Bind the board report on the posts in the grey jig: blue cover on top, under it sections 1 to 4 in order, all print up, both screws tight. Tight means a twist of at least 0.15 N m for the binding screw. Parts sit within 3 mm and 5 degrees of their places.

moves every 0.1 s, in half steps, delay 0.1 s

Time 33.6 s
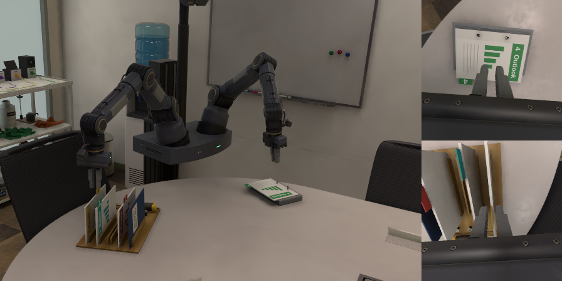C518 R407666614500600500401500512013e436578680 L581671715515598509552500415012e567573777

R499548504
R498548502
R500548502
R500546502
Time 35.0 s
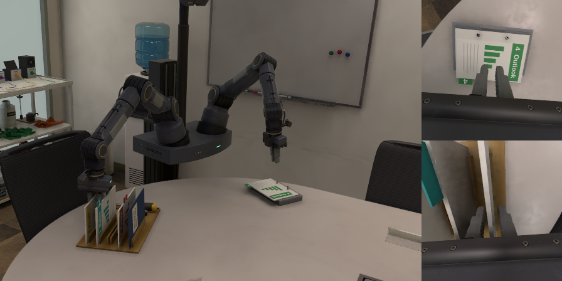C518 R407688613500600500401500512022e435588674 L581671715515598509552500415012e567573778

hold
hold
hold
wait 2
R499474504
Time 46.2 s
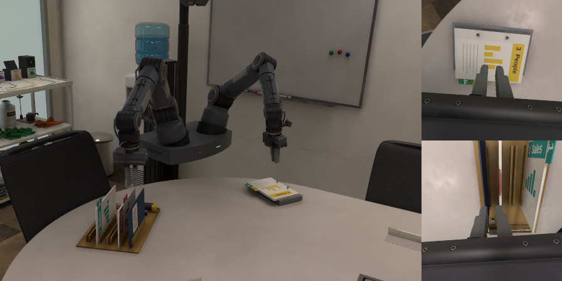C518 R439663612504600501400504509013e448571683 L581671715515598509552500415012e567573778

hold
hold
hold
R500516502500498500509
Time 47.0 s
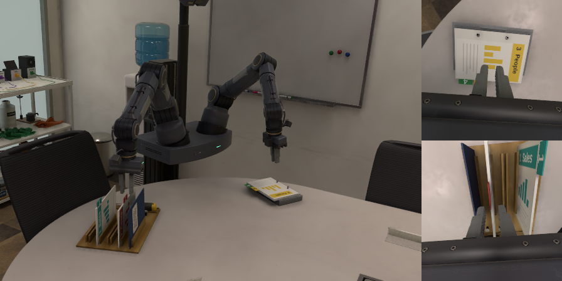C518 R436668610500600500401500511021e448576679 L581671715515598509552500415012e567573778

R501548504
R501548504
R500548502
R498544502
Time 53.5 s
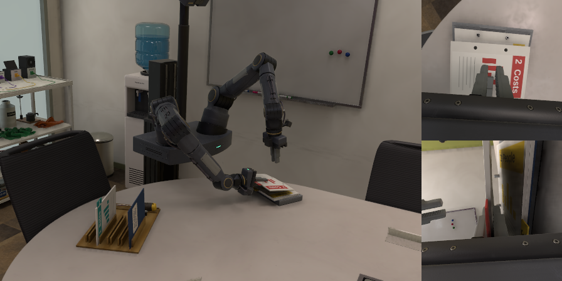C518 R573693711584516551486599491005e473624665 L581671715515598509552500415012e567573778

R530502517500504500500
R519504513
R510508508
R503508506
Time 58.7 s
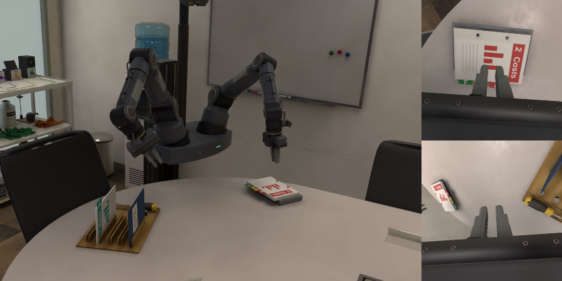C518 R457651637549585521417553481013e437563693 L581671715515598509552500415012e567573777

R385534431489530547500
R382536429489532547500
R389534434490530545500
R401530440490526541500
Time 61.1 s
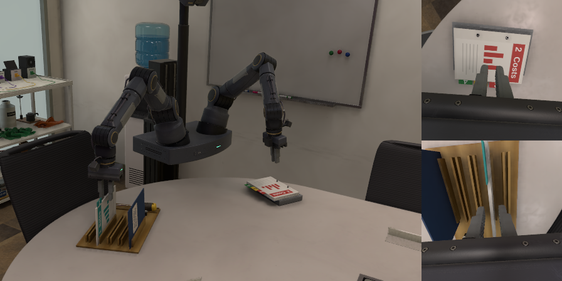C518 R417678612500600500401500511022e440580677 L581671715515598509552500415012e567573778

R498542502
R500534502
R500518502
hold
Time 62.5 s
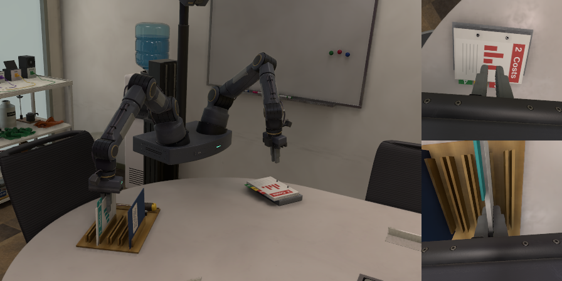C518 R417688613500600500401500512005e439586674 L581671715515598509552500415012e567573778

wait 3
R498474502
R498446502
R500410502
R500390502
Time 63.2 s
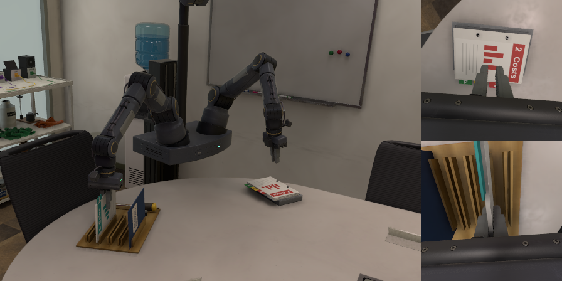C518 R417683612500600500401500512005e439583676 L581671715515598509552500415012e567573778

R500374502
R503372504
R509376506501498496500
R523398514502496491500
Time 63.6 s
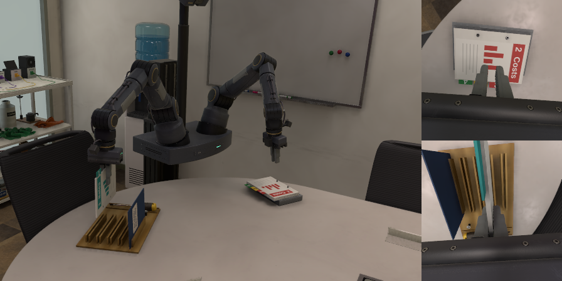C518 R417658612500600500401500511005e440572683 L581671715515598509552500415012e567573778

R559438529502490477500
R595478547503484465500
R615504559504480456500
R624514561503478453500
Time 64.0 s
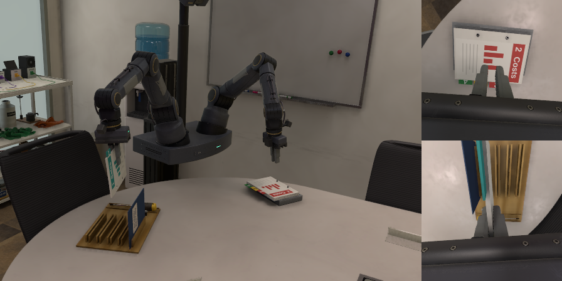C518 R429644618515599502401515505005e439565690 L581671715515598509552500415012e567573778

R626518563505478452500
R627518565505478452500
R624516563505480452500
R625516565505480452500
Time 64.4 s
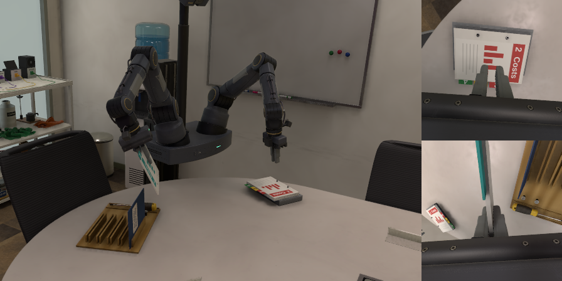C518 R456648631546588510412547490005e438561695 L581671715515598509552500415012e567573777

R621518566506480458500
R617522569504482460500
R618524571505484462500
R610526570506486466500
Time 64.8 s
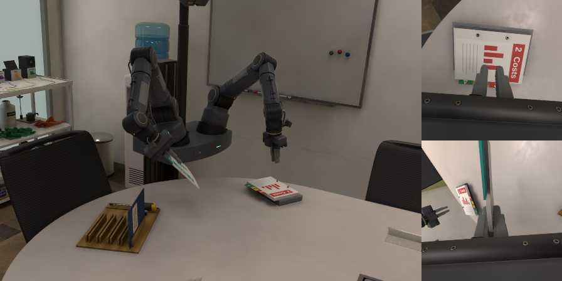C518 R482652644570568522434573481005e438563693 L581671715515598509552500415012e567573777

R610528574506486470500
R606530573505486475500
R606534575504488479500
R602536576505490483500
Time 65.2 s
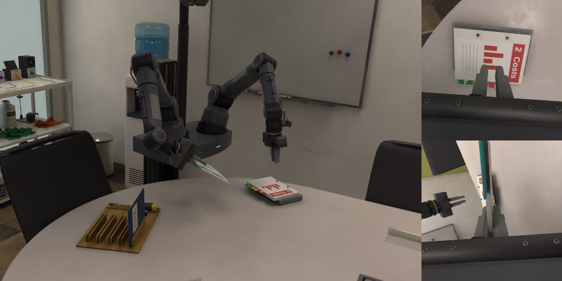C518 R506658659580550532454586479005e440568687 L581671715515598509552500415012e567573778

R597538577505490485500e537542460
R599542578506492489500
R595544577506494491500
R595546579507494493500
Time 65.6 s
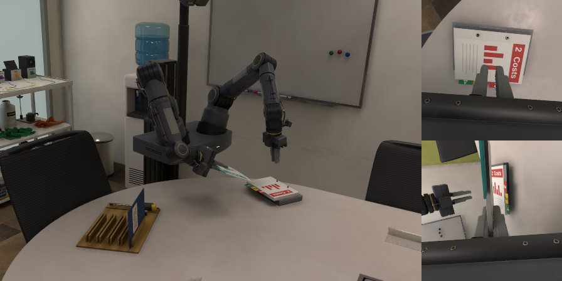C518 R527667675583539540466592480005e447577679 L581671715515598509552500415012e567573778

R593546580505494495500
R595548581505494495500
R593546578505494495500
R593548578507494493500
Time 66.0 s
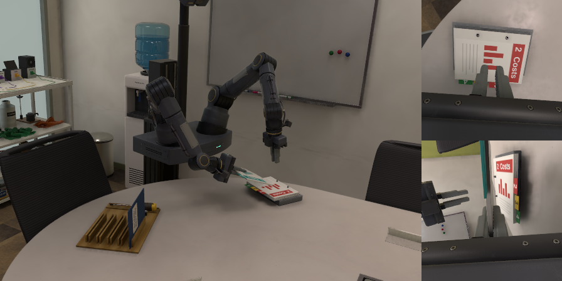C518 R545676690583534545471594482005e458591670 L581671715515598509552500415012e567573778

R587550571508496490500
R574550557509498486500
R555544540509498484500
R535532524508500486500
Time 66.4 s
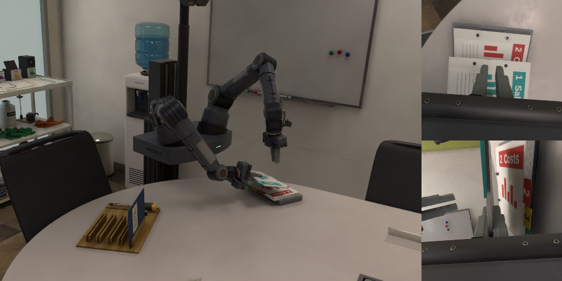C518 R567688707583524550479597488005e471612666 L581671715515598509552500415012e567573778

R518518511
R505504503
R498498500500500500500
R498498502
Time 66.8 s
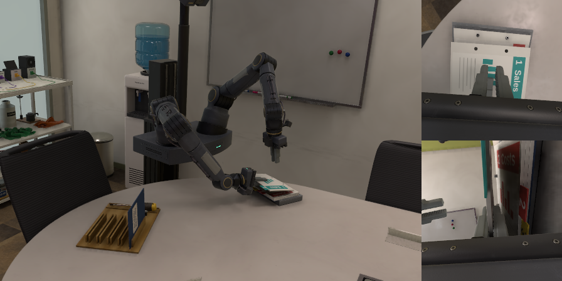C518 R571692710584517551486599491005e474621666 L581671715515598509552500415012e567573778

R500500502
R510500508
R521502514
R528504519500502500500e524516506
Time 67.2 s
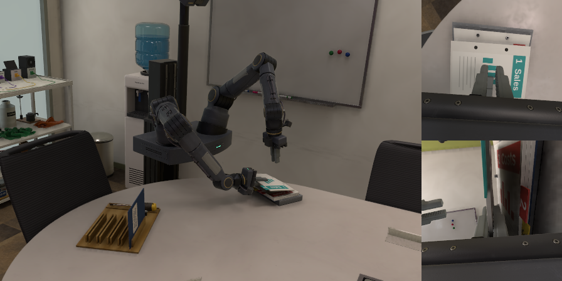C518 R572692710584517551486599492005e475622666 L581671715515598509552500415012e567573778

R526504519e524514508
R519504515
R512504510500502500500
R505504505
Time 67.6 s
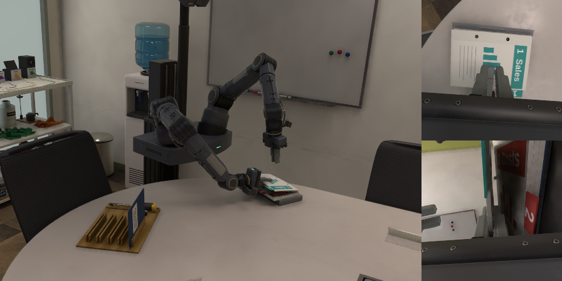C518 R578694714585517551485599492005e479625667 L581671715515598509552500415012e567573778

R498508502
R498510500
R500510502
hold
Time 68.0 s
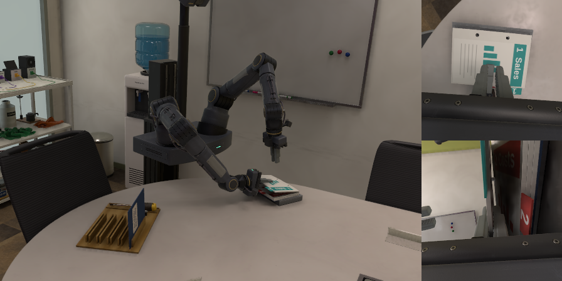C518 R578696714585517550485599492005e480627667 L581671715515598509552500415012e567573778

hold
hold
hold
R498496502498500502510
R498494502497500505508
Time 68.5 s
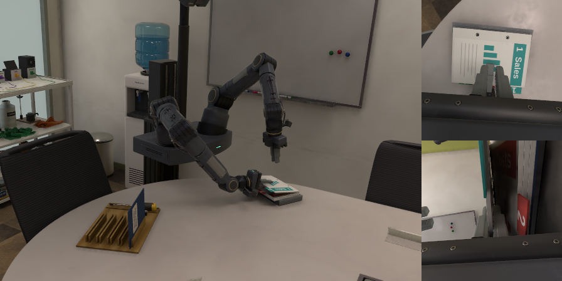C518 R578696714585517550485599492005e480627667 L581671715515598509552500415012e567573778

R500492502495500505500
R500494502495500505500
hold
hold
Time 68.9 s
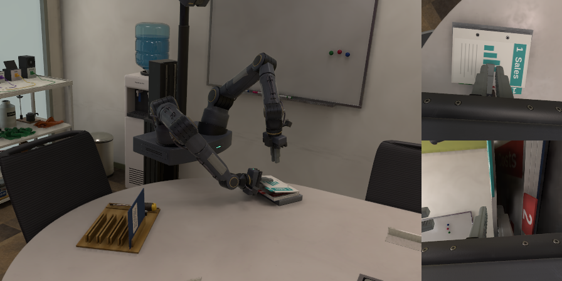C518 R578695714584521549482598489015e480624667 L581671715515598509552500415012e567573778

hold
hold
hold
R480498492500498502500
R461496479498498502500
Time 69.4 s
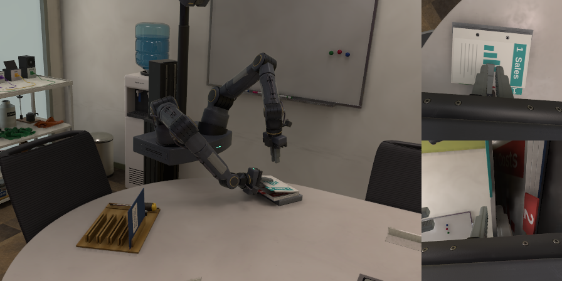C518 R578695714584522549481598489013e480624667 L581671715515598509552500415012e567573778

R450496471498498502500
R447496470498498502500
R442496466498498502500
R435498462
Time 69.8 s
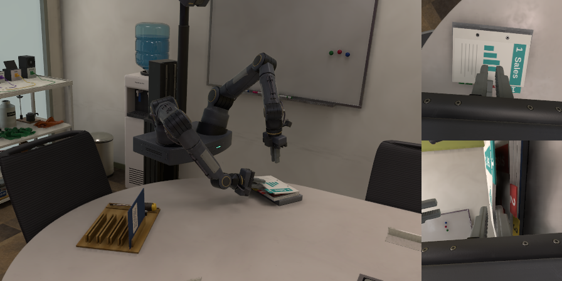C518 R567695707583524550480597488013e474619666 L581671715515598509552500415012e567573778

R431494459499500504500
R425486451497502507500
R422468446498504513500
R421452438502506520500e465400521
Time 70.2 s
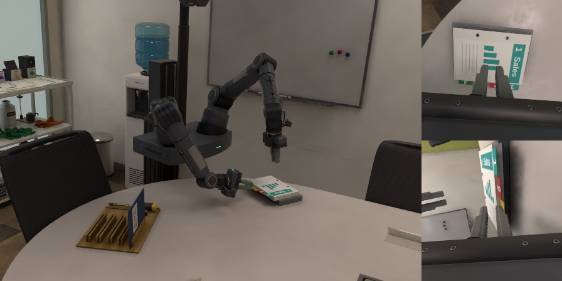C518 R552693697582528549475596487013e465611665 L581671715515598509552500415012e567573778

R418440433501506524500
R415434429501508526500
R412434427501510526500
R413436429501508526500
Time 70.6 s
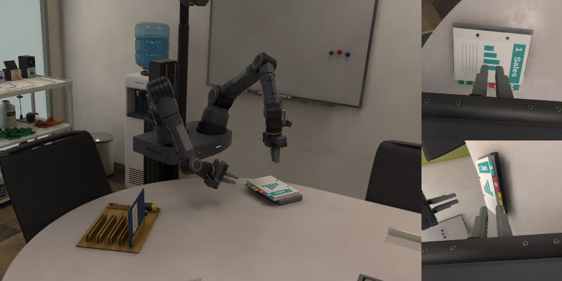C518 R534680682579542545458590490013e457588672 L581671715515598509552500415012e567573777

R410436428501508526500
R412442427499510527500
R408448424498510529500
R408454426496510529500
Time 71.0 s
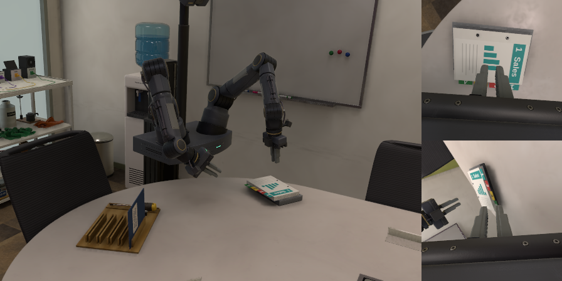C518 R514667666572557539440580493013e451571682 L581671715515598509552500415012e567573777

R407462422494512532500
R403468419493514536500
R398476418491514538500
R401484420489512539500
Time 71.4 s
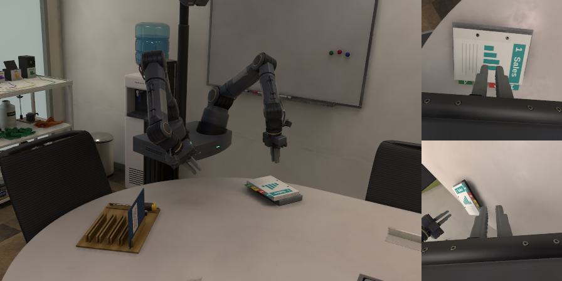C518 R496661651561573531424565496013e448565689 L581671715515598509552500415012e567573778

R398492416486514542500
R396498414484516544500
R389500414482516544500
R391502413482514544500
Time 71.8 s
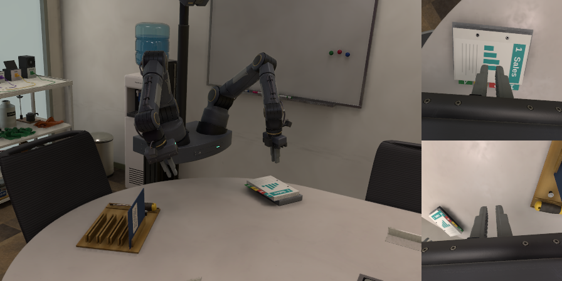C518 R471658630535592516406535502013e449565689 L581671715515598509552500415012e567573778

R396502416482514544500
R408502426483512540500
R430500444488510531500
R450500463492506520500
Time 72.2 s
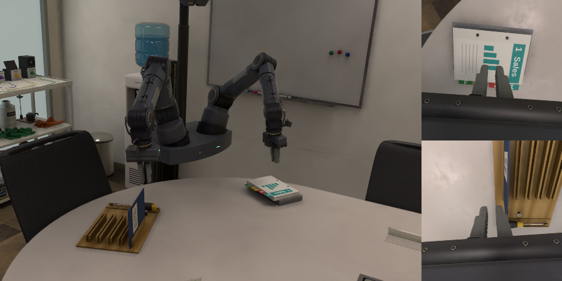C518 R450659613507600503401507509013e453569684 L581671715515598509552500415012e567573778

R474500483494504511500
hold
hold
R500498502
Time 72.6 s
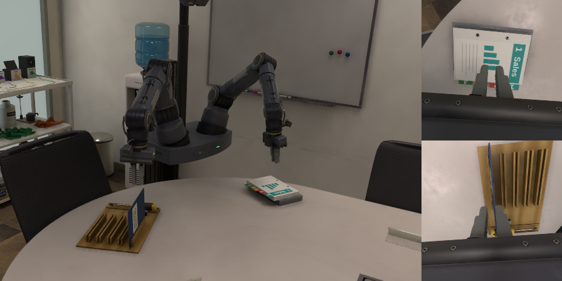C518 R445659609500600500401500512013e454572682 L581671715515598509552500415012e567573778

R500502502500498500517
R500518502
R500536502500500500500
R500548502
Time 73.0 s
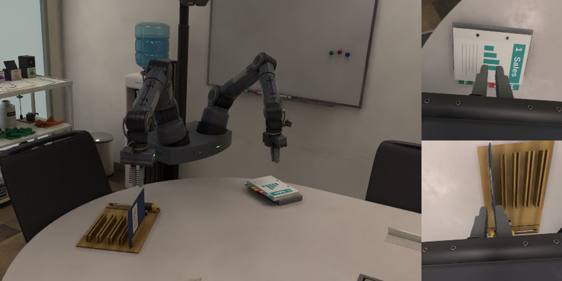C518 R445662609500600500401500511013e454572682 L581671715515598509552500415012e567573778

R500550502
R501552504
R501552504
R500548502e509526482
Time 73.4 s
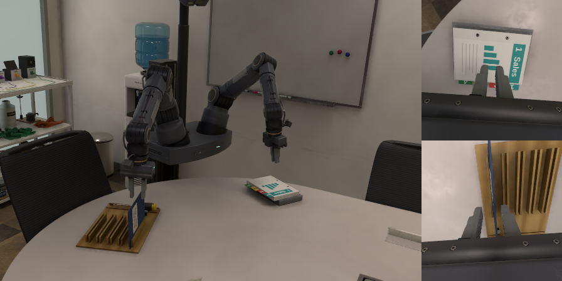C518 R445673609500600500401500511030e454577678 L581671715515598509552500415012e567573778

R500538502e509524484
R500520502
hold
hold
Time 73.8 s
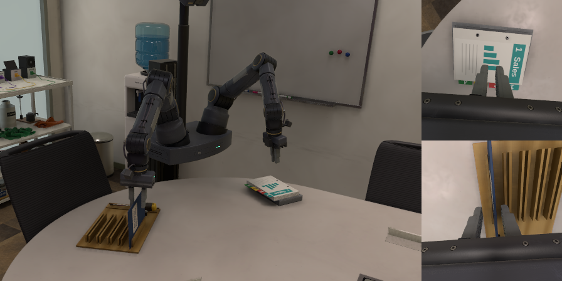C518 R445680609500600500401500511030e456581676 L581671715515598509552500415012e567573778

hold
hold
hold
R500498502500500500470
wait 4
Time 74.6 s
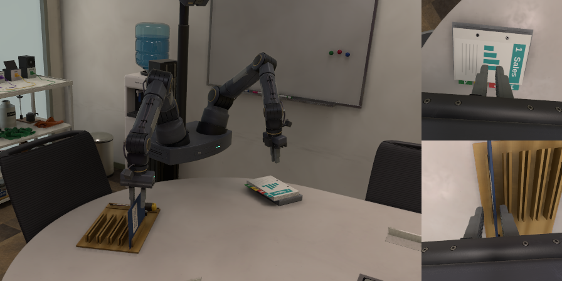C518 R445680609500600500401500511018e456581675 L581671715515598509552500415012e567573778

hold
hold
hold
R499474504
R501448504
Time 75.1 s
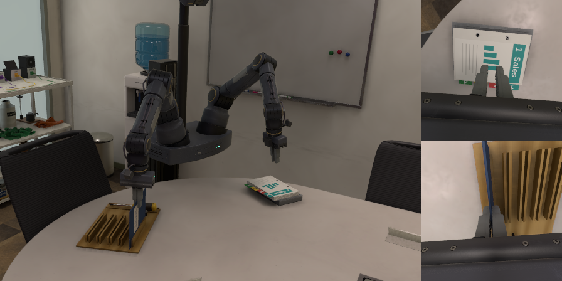C518 R445680609500600500401500511002e456581675 L581671715515598509552500415012e567573778

R505424507499500496500
R513418516502498489500
R541440541507492472500
R572472565512488455500
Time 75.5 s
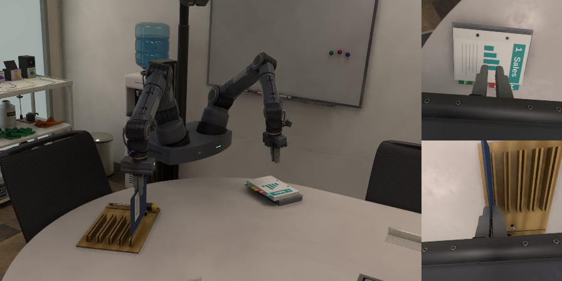C518 R446669609502600500401502511002e454574680 L581671715515598509552500415012e567573778

R590498584516484444500
R602508594516482436500
R605514598516482434500
R602512594514482438500
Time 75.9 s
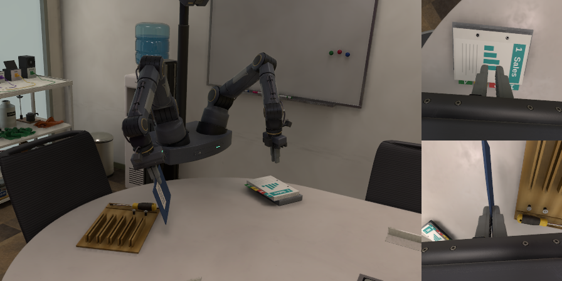C518 R462664624534593511406534503002e446569685 L581671715515598509552500415012e567573778

R602512594514482444500
R601514590511484451500
R601516588508486458500
R601518588507486464500
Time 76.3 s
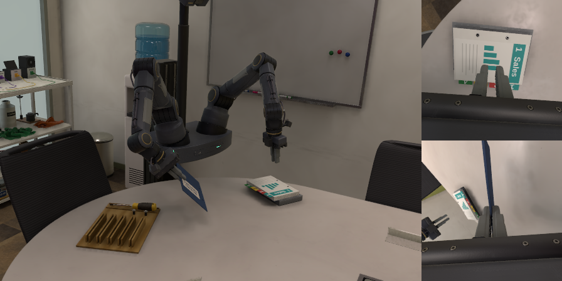C518 R486667645570566527432573497002e441572683 L581671715515598509552500415012e567573778

R600518586504488471500
R602520582501488475500e524526477
R601522580500490480500
R602524582499490484500
